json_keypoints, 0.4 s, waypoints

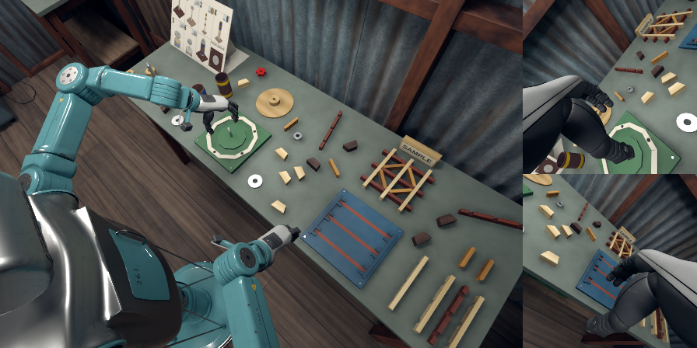R 463 -167 223, -1 0 -100, 99 12 -1, 69, tips 15 5 124, 21 88 126, 4 89 125. L 536 234 274, -1 0 -100, -100 2 1, 70, tips 15 -4 124, 21 -88 126, 4 -89 125. Base. Camera 408 -329 967, 16 44 -88, 83 -54 -12
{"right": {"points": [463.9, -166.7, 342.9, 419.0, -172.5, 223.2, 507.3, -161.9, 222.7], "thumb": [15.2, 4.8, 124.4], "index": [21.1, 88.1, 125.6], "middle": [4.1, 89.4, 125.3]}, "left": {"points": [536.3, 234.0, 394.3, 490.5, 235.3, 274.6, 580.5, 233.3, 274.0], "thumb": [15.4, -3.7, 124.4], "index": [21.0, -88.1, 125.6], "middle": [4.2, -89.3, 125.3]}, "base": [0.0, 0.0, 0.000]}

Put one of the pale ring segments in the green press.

{"right": {"points": [489.3, -151.0, 254.5, 455.7, -159.6, 134.5, 522.8, -142.1, 134.4], "thumb": [15.2, 19.0, 124.5], "index": [21.1, 77.3, 125.6], "middle": [4.1, 79.7, 125.4]}, "left": {"points": [577.1, 175.4, 329.9, 541.0, 175.2, 209.9, 612.9, 175.2, 209.9], "thumb": [15.4, -15.8, 124.5], "index": [21.0, -78.3, 125.6], "middle": [4.2, -80.7, 125.4]}}
